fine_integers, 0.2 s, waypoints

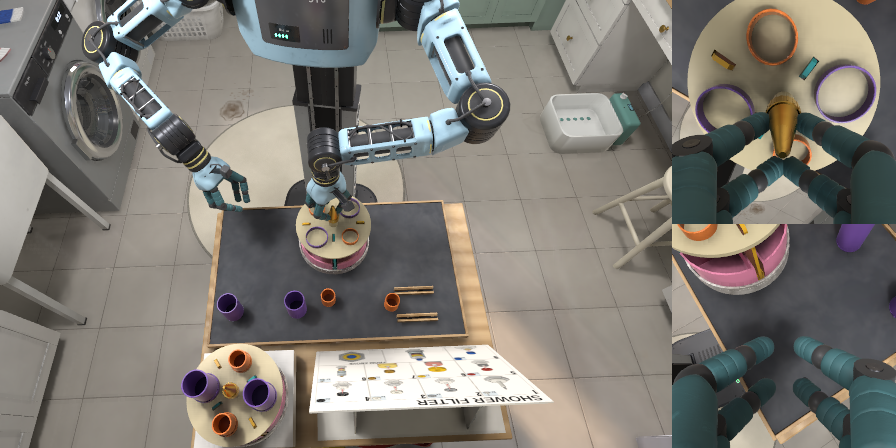R 404 -138 167, 19 49 -85, 93 -36 0, 14, tips 19 -15 131, 19 15 131, -19 15 131, -19 -15 131. L 393 89 178, 0 0 -100, 71 -71 0, 16, tips 19 15 131, 19 -17 131, -19 -6 127, -19 5 127. Base. Camera 886 197 1034, -47 -8 -88, -15 99 -1
40363,-13813,16651,-22704,-15623,-6478,1369,1860,-1481,13063,1857,1508,13069,-1857,1482,13087,-1857,-1451,13096,39257,8888,17766,-28977,-12037,24,1579,1864,1528,13063,1857,-1671,13089,-1857,-636,12702,-1857,547,12695,0,0,0

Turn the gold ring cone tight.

40335,-13807,16656,-22707,-15626,-6478,1381,1860,-1498,13062,1857,1480,13069,-1857,1537,13090,-1857,-1530,13095,39491,8669,17847,-27999,-14147,39,1431,1864,1628,13063,1857,-1771,13089,-1857,-736,12702,-1857,647,12695,-5,-5,-2
